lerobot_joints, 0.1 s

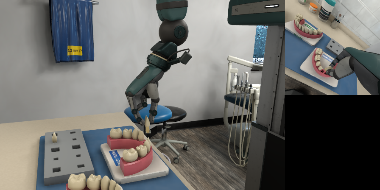R joints 0 58 129 -34 8, 442 22 1023, -17 9 -98, 98 -11 -18, 1, tips 16 36 124, 16 59 126, 7 45 63. Torso joints 971. Base. Camera 660 630 1248, -31 -92 -24, -95 32 1
{"j1.pos": -0.3, "j2.pos": 57.8, "j3.pos": 128.7, "j4.pos": -33.5, "j5.pos": 8.4, "grip.pos": 1, "thumb_x.pos": 15.6, "thumb_y.pos": 36.0, "thumb_z.pos": 124.1, "index_x.pos": 15.6, "index_y.pos": 59.5, "index_z.pos": 125.7, "middle_x.pos": 6.6, "middle_y.pos": 45.1, "middle_z.pos": 62.6, "t1.pos": 971.0, "forward.pos": 0.0, "left.pos": 0.0, "turn_left.pos": 0.0}

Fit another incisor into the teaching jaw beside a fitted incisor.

{"j1.pos": -0.3, "j2.pos": 59.3, "j3.pos": 128.3, "j4.pos": -35.0, "j5.pos": 8.2, "grip.pos": 0, "thumb_x.pos": 16.6, "thumb_y.pos": 46.0, "thumb_z.pos": 121.1, "index_x.pos": 17.7, "index_y.pos": 47.9, "index_z.pos": 121.5, "middle_x.pos": 6.6, "middle_y.pos": 45.1, "middle_z.pos": 62.5, "t1.pos": 971.0, "forward.pos": 0.1, "left.pos": 0.0, "turn_left.pos": 0.0}
